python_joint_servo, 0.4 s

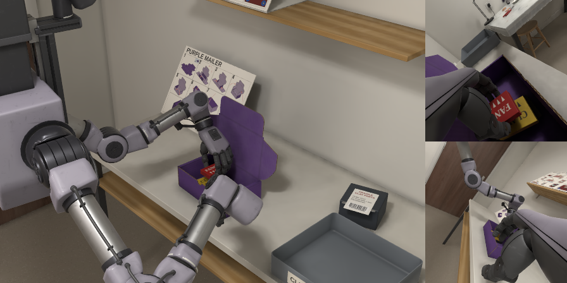R joints 2 56 125 105 -65 -46, 411 -242 953, 10 39 -91, 23 88 41, 57, tips 15 11 124, 24 83 125, 5 83 125, -14 83 122, -36 84 109. L joints 43 -10 66 30 -99 -70, 608 81 843, 0 0 -100, -10 99 0, 49, tips 16 -12 125, 23 -76 126, 5 -76 125, -13 -76 122, -33 -70 109. Torso joints 561. Base. Camera -241 -1290 1872, 46 74 -50, 84 -53 -2
right.servo_j([0.037, 0.983, 2.182, 1.833, -1.141, -0.807])
right.gripper.move(0.057)
right.move_thumb(0.015, 0.011, 0.124)
right.move_index(0.024, 0.083, 0.125)
right.move_middle(0.005, 0.083, 0.125)
right.move_ring(-0.014, 0.083, 0.122)
right.move_little(-0.036, 0.084, 0.109)
left.servo_j([0.759, -0.171, 1.147, 0.515, -1.733, -1.227])
left.gripper.move(0.049)
left.move_thumb(0.016, -0.012, 0.125)
left.move_index(0.023, -0.076, 0.126)
left.move_middle(0.005, -0.076, 0.125)
left.move_ring(-0.013, -0.076, 0.122)
left.move_little(-0.033, -0.070, 0.109)
torso.move(0.561)
base.move(0.000, 0.000, 0.000)

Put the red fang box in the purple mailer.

right.move_middle(0.005, 0.082, 0.125)
left.servo_j([0.489, -0.101, 1.690, 0.803, -1.777, -1.246])
left.gripper.move(0.064)
left.move_thumb(0.015, -0.007, 0.125)
left.move_index(0.024, -0.085, 0.126)
left.move_middle(0.005, -0.085, 0.125)
left.move_ring(-0.014, -0.085, 0.122)
left.move_little(-0.036, -0.085, 0.109)
